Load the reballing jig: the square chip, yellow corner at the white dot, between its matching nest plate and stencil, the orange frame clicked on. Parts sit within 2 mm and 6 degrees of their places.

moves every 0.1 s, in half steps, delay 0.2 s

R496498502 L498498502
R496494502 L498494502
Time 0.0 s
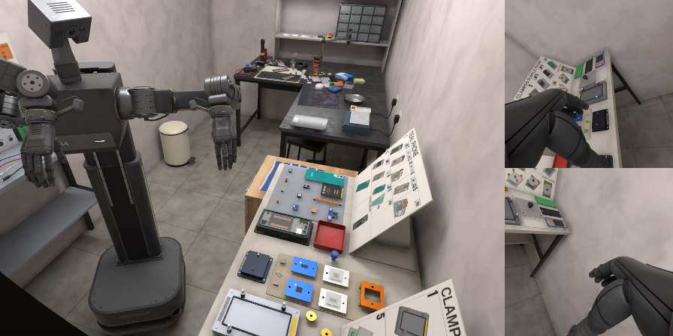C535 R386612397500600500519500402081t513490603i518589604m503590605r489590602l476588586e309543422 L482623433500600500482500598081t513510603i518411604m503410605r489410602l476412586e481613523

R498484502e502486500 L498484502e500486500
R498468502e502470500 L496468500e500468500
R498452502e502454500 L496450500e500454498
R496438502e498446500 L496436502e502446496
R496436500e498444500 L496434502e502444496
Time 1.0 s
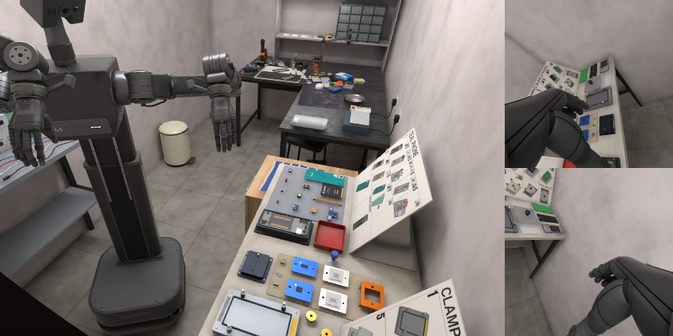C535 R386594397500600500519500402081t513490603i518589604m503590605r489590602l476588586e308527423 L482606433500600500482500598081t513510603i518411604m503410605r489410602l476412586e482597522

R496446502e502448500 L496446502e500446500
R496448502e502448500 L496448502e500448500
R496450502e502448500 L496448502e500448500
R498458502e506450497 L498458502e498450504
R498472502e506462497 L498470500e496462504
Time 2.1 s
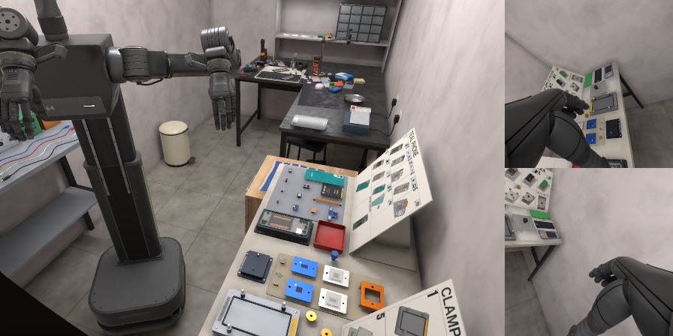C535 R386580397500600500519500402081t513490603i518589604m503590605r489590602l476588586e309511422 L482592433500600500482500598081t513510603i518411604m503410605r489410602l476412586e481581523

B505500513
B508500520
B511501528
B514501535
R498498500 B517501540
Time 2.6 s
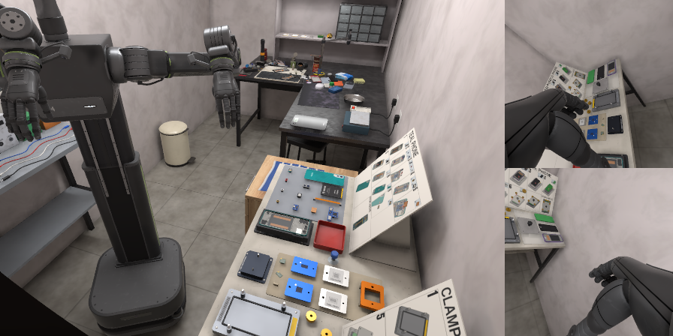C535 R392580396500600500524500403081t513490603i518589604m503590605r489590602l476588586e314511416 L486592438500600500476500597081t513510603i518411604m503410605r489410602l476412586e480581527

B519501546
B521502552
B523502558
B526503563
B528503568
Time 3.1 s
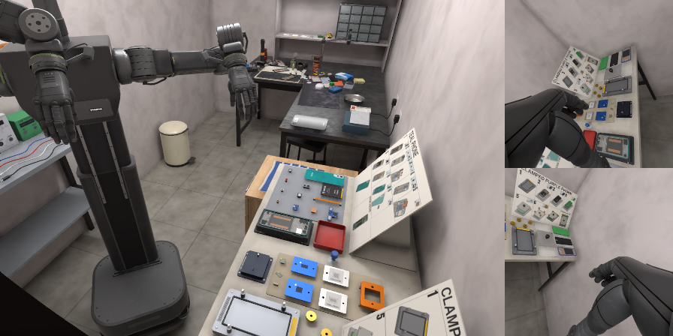C535 R415580394500600500543500410081t513490603i518589604m503590605r489590602l476588586e332511400 L499592453500600500457500590081t513510603i518411604m503410605r489410602l476412586e476581538

B529503572
L498498500 B530503576
B532503579
B533503581
B534504583
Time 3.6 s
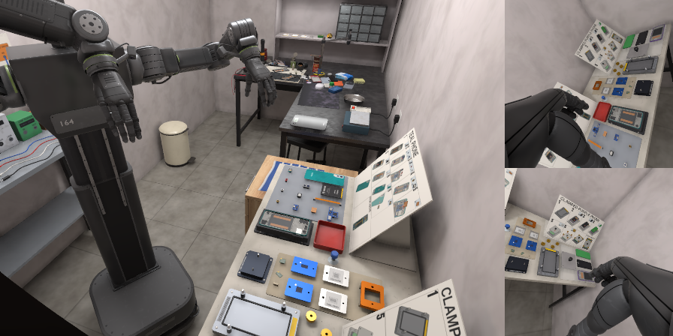C535 R444580397500600500564500423081t513490603i518589604m503590605r489590602l476588586e364511382 L510592475500600500436500577081t513510603i518411604m503410605r489410602l476412586e466581554

B534504585
B535504586
B535504587
B535504587
B535504586
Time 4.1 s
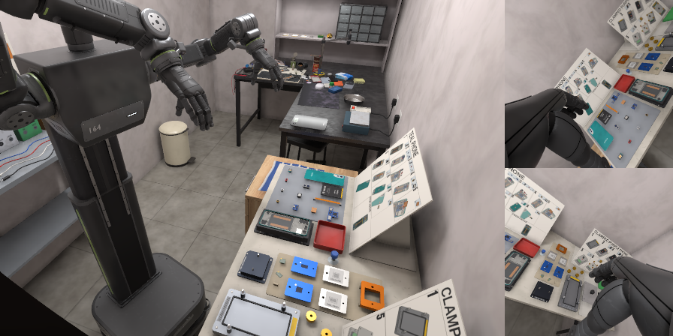C535 R480580414499600500586500450081t513490603i518589604m503590605r489590602l476588586e406511373 L516592510500600500414500551081t513510603i518411604m503410605r489410602l476412586e450581567

B534504584
B533504583
B532504580
B532503577
B530503574
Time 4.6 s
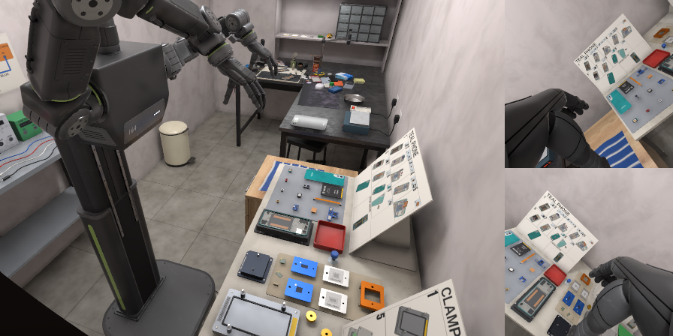C535 R504580436500600500597500475081t513490603i518589604m503590605r489590602l476588586e449511377 L512592538500600500403500525081t513510603i518411604m503410605r489410602l476412586e430581575

B528503571
B526503566
B525502561
B523502555
B520501550
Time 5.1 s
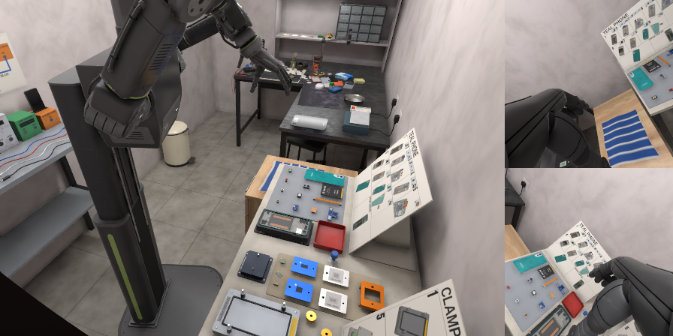C535 R519580461500600500600500501081t513490603i518589604m503590605r489590602l476588586e481511389 L501592561500600500400500500081t513510603i518411604m503410605r489410602l476412586e413581577

B518501544
B515501538
B513501531
B510501525
B507500518
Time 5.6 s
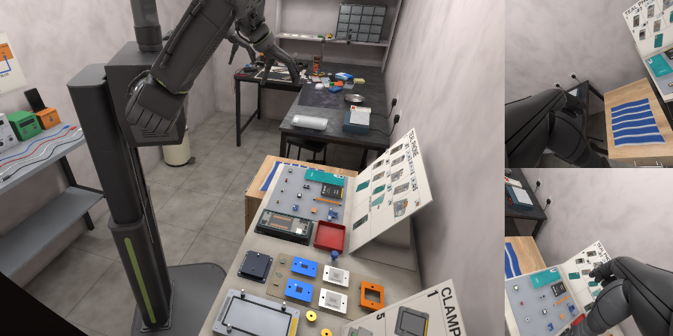C535 R526580477500600500599500516081t513490603i518589604m503590605r489590602l476588586e499511401 L492592574500600500401500484081t513510603i518411604m503410605r489410602l476412586e402581576

B504500511
hold
hold
hold
hold
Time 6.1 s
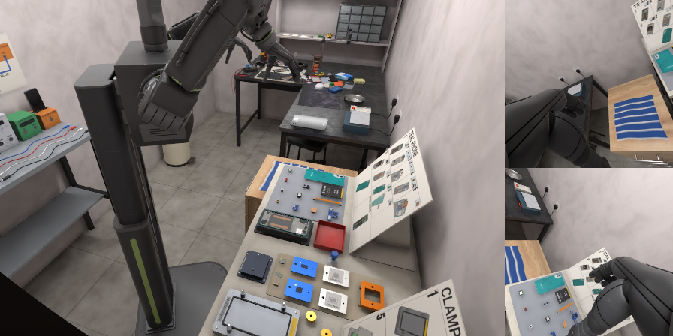C535 R527580481500600500598500520081t513490603i518589604m503590605r489590602l476588586e503511404 L490592577500600500402500480081t513510603i518411604m503410605r489410602l476412586e400581575

R500500498
hold
hold
hold
hold
R496500498
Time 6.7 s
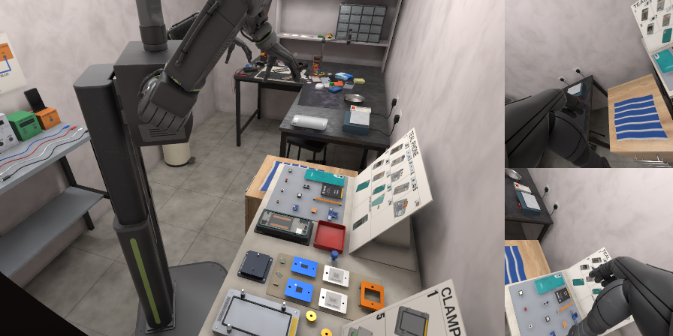C535 R527580481500600500598500520081t513490603i518589604m503590605r489590602l476588586e503511404 L490592577500600500402500481081t513510603i518411604m503410605r489410602l476412586e400581575

R490504501503500506500
R479512508508498515500
R466520516513498529500
R448526524521496542500
R431528532526496555500
R416524538534498567500
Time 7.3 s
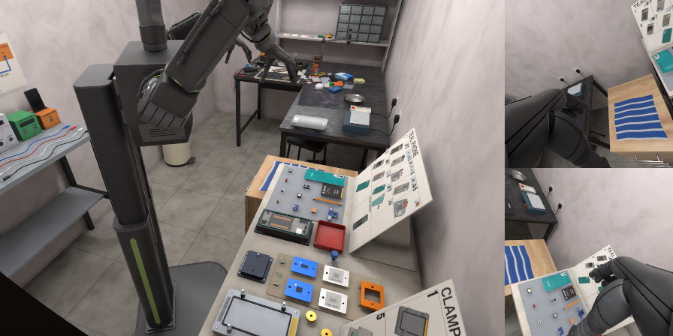C535 R521583484486599506597512521081t513490603i518589604m503590605r489590602l476588586e506514403 L490592577500600500402500481081t513510603i518411604m503410605r489410602l476412586e400581575

R404512545539500580500
R397492548544502592500
R399468550550508603500
R411440546555514615500e568614464
R434410540560520624500e563630455
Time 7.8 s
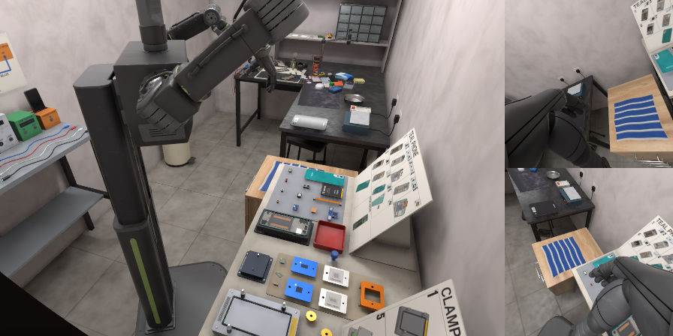C535 R503585494442577527581551529081t513490603i518589604m503590605r489590602l476588586e519529399 L490592577500600500402500481081t513510603i518411604m503410605r489410602l476412586e400581575

R469386530561528632500e555644452
R516370516560538638500e544658445
R570368498557546647500e530668440
R628382476553554651500e513676434
R684414451548562656500e492678428
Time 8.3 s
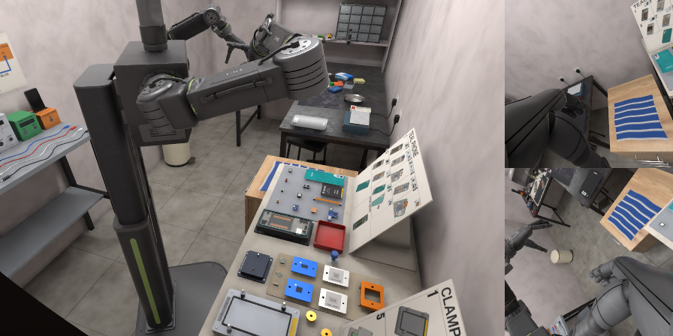C535 R495558503422478559516584552081t513490603i518589604m503590605r489590602l476588586e530557389 L490592577500600500402500481081t513510603i518411604m503410605r489410602l476412586e400581575

R729464424540568659500e471674423
R754524397532572659500e448672417
R761590370524574660500e430656417
R746656346516574661500
R712714325508570660500
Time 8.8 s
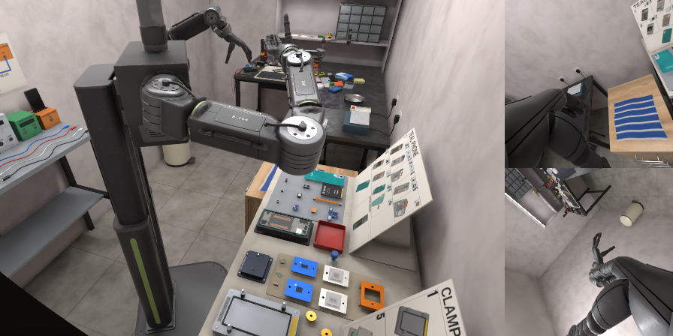C535 R537548491508422562469557576081t513490603i518589604m503590605r489590602l476588586e524590373 L490592577500600500402500481081t513510603i518411604m503410605r489410602l476412586e400581575

R662758313501566657500e386604414
R610784298495564654500e380580417
R570800277490562648500e376558419
R533798255490562642500e381532423
R493778241491560636500e387510426
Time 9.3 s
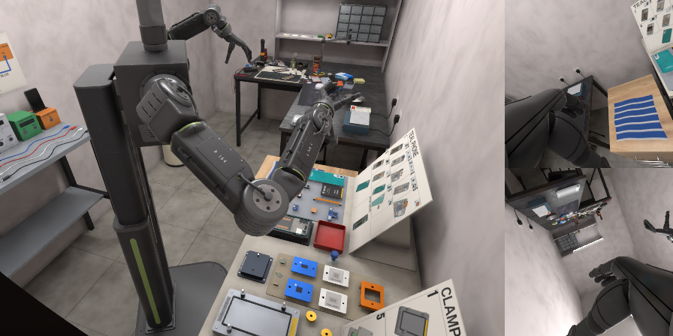C535 R580603448596495528473514595081t513490603i518589604m503590605r489590602l476588586e501610354 L490592577500600500402500481081t513510603i518411604m503410605r489410602l476412586e400581575

R453744246494556627500e398490433
R417700264497548619500e409476440
R396656290502542606500e422464446
R385614320507536596500e434456453
R386578348509532583500e447450460
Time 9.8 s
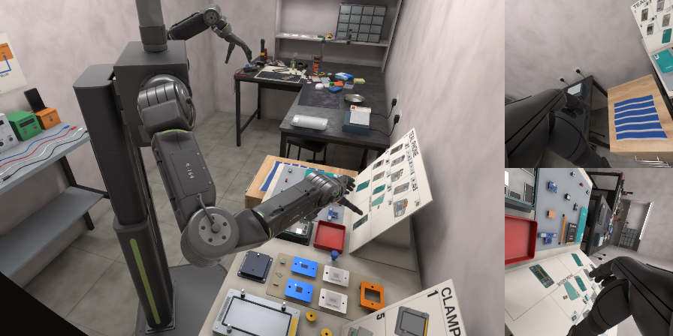C535 R573652401572570496500506600081t513490603i518589604m503590605r489590602l476588586e480608340 L490592577500600500402500481081t513510603i518411604m503410605r489410602l476412586e400581575

R395546375512526573500e460452468
R408522398513522563500
R423506420514518553500
R437496439515516543500
R450490453514512533500
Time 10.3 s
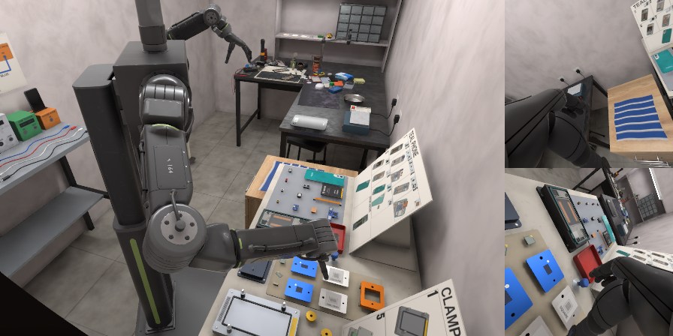C535 R549667371520598494519502598081t513490603i518589604m503590605r489590602l476588586e471598333 L490592576500600500402500481081t513510603i518411604m503410605r489410602l476412586e400581575

R464488466511510525500e497470490
R473488477508506519500
R484492486
R491494493
hold
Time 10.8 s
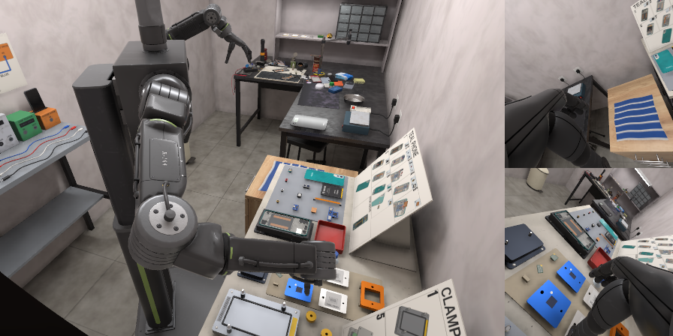C535 R541665364502600501525498597081t513490603i518589604m503590605r489590602l476588586e470593331 L490592576500600500402500481081t513510603i518411604m503410605r489410602l476412586e400581575

R498498498500500502500
hold
R498500500
hold
hold
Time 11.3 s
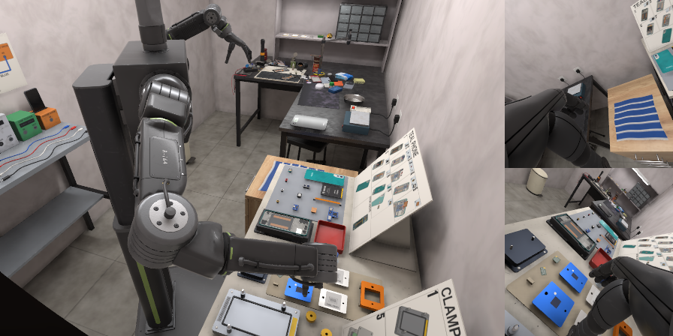C535 R540665364500600502525498597081t513490603i518589604m503590605r489590602l476588586e470592331 L490592577500600500402500481081t513510603i518411604m503410605r489410602l476412586e400581575

Ri501500500r500494501l500499500
Rm501500500r500472499l501485506
Ri502500500r501448478l504459500
Rm502500500r502453460l506447479
Rr501474457l504462462
Rl501485465
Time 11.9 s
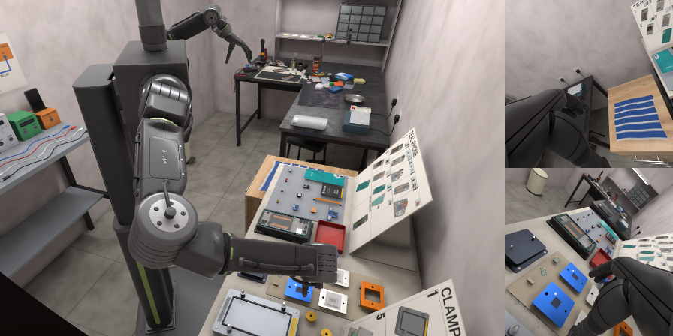C535 R540665364500600502525498597081t513490603i519589604m504590605r491548592l479559591e470592331 L490592577500600500402500481081t513510603i518411604m503410605r489410602l476412586e400581575

Rl500500483
Rr500500497l500501494
R496506502500502500500t500505501i500492501m500495500l501500498
R495524509500504500500t500510501m500489500r500500499l501500498
R492544515500506500500i500493501m500488500
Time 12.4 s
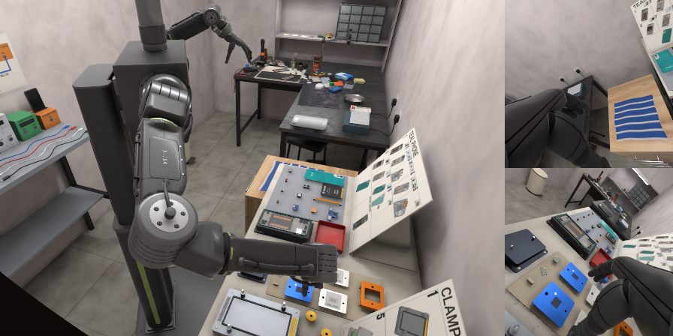C535 R540665364500600502526498597081t513490604i520587605m505589605r491534556l482533551e470593331 L490592577500600500402500481081t513510603i518411604m503410605r489410602l476412586e400581575

R490560519500508500500t500506500i500495500m500495500
R490566519500508500500t500501500i500499500
R490562519500508500500t500509501i500495500m500496500r500500499
R492550517t500502500i500499500m500498500r501500500
Rt500508500i500497500m500497500r500500499
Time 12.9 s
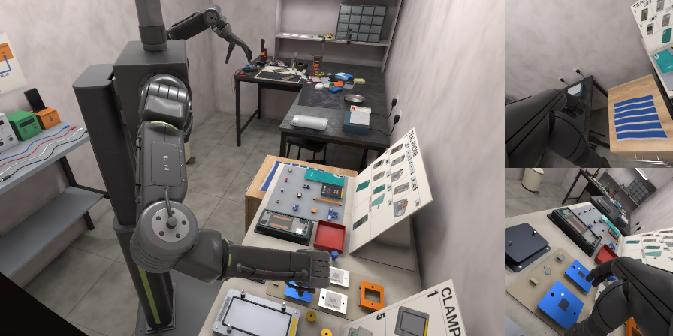C535 R538676368500600502530498595065t513501605i520578606m505579605r492534555l482533550e469601334 L490592576500600500402500481081t513510603i518411604m503410605r489410602l476412586e400581575

R496512504t500498500i501500500m500501500r500500501
Ri501500500m500501500
Ri500501500
hold
hold
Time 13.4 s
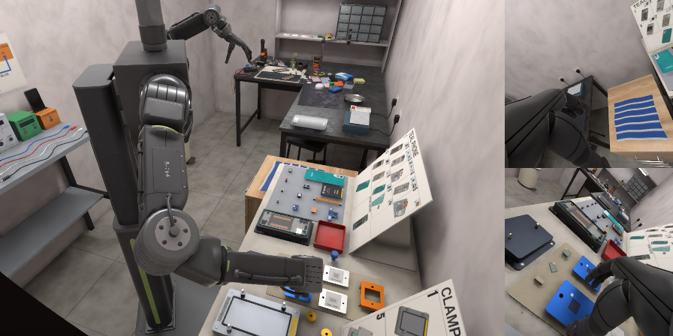C535 R538680369500600502532499595062t513502605i520577606m505576605r492534556l482533550e468604335 L490592577500600500402500481081t513510603i518411604m503410605r489410602l476412586e400581575

Rm500499500
hold
R498498498
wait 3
R498510500
R498520500500500498500
R498528500
R500528500
R500524500
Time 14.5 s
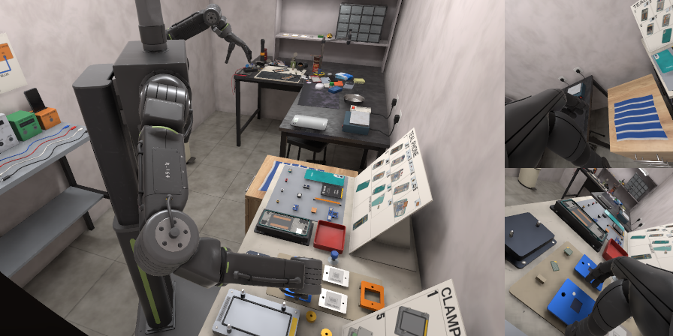C535 R538683369500600502532498595062t513502605i520577606m505576605r492534556l482533550e468606336 L490592577500600500402500481081t513510603i518411604m503410605r489410602l476412586e400581575

R498520500
R498514498
hold
hold
hold
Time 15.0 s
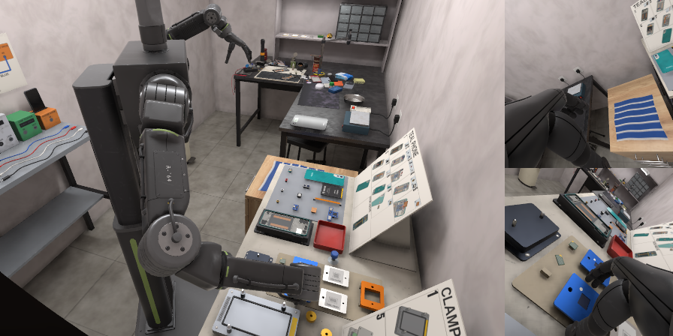C535 R538687369501600502531498595062t513502605i520577606m505576605r492534556l482533550e468609338 L490592577500600500402500481081t513510603i518411604m503410605r489410602l476412586e400581575

hold
Rt500503500i500496500m500495500
Rt500508500
Rt500503500i500496500m500495500
Rt500502500i500496500m500496500
Rt500498500i500496500m500499500
Rt500500499i500501500m500499500r500500499
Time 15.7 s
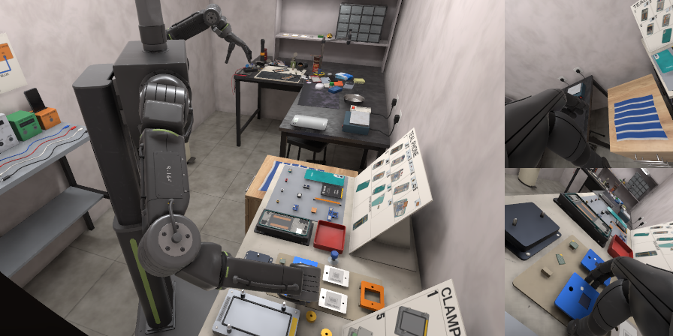C535 R538687369501600502532498595054t513506605i520573606m505572605r492534556l482533550e468609338 L490592577500600500402500481081t513510603i518411604m503410605r489410602l476412586e400581575

Rt500503500i500501500r500500498l500500499
Ri500500499m500498500r500500497l500500498
Rt500504500i500498500m500497500
Rr500500498
Rl500501499
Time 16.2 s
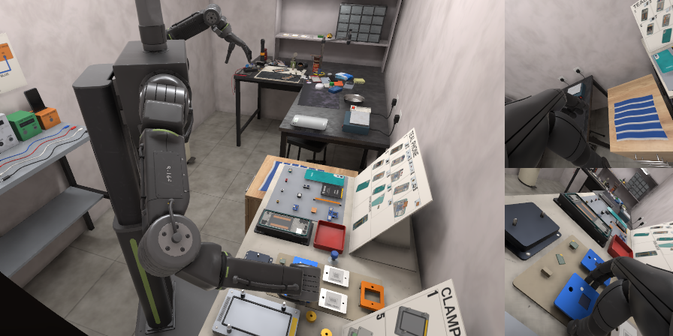C535 R538687369501600502532498595052t513507605i520571605m505570606r492534553l482533548e468609338 L490592577500600500402500481081t513510603i518411604m503410605r489410602l476412586e400581575

Ri500498500m500497499r500501499
hold
hold
R500486500
R500474500
R498462500e500466482
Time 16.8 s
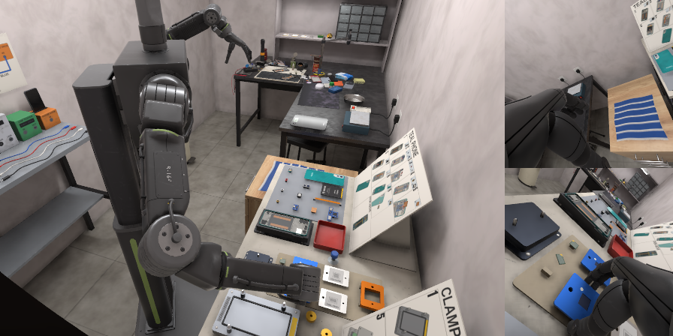C535 R538687369501600502532498595052t513506604i520570605m505570605r492535552l482534547e468609338 L490592577500600500402500481081t513510603i518411604m503410605r489410602l476412586e400581575

R498458500e502462482
R498468500
hold
hold
hold
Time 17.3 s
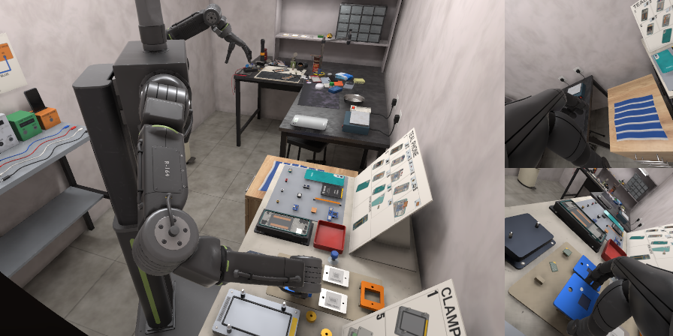C535 R538680369501600501532498595052t513506604i520570605m505570605r492535552l482534547e468603335 L490592577500600500402500481081t513510603i518411604m503410605r489410602l476412586e400581575

hold
R492498503498514500500
R485496510494526503500
R477494515492538503500
R474492517492542505500
R474492519492544505500
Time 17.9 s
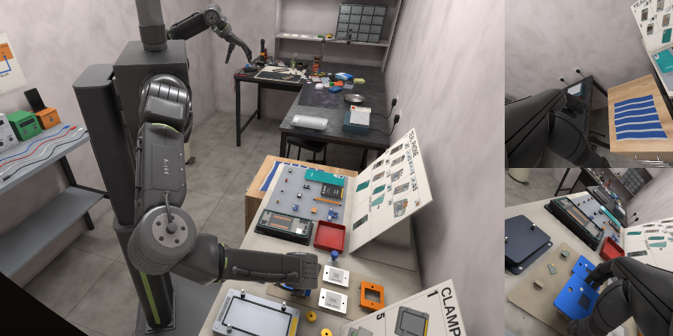C535 R536679370499600499543501590052t513506604i520570605m505570605r492535552l482534547e467599333 L490592576500600500402500481081t513510603i518411604m503410605r489410602l476412586e400581575

R476492519492544505500
R476494519494542505500
R476494519496542504500e548422497
R474494519498542504500
R474494521498540504500
